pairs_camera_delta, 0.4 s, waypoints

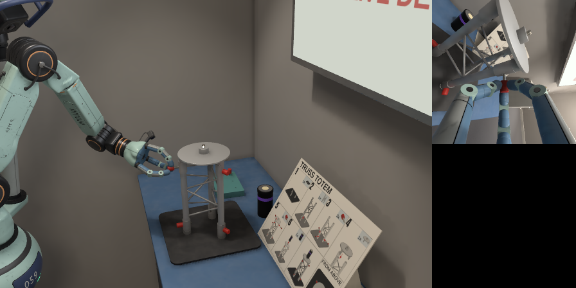R -150 76 1323, 90 39 -19, -12 -19 -98, 11, tips 0 -13 145, 12 7 146, -13 7 146. Base. Camera 858, -4 -92 -40

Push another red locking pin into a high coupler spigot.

position x=+18 y=-3 z=+5 rotation rx=+0.0 ry=-0.1 rz=+0.0 grip=-11 thumb thumb_x=+0 thumb_y=+19 thumb_z=-11 index index_x=-24 index_y=-17 index_z=-18 middle middle_x=+23 middle_y=-13 middle_z=-17 | base forward=+0 left=+0 turn_left=+0.0
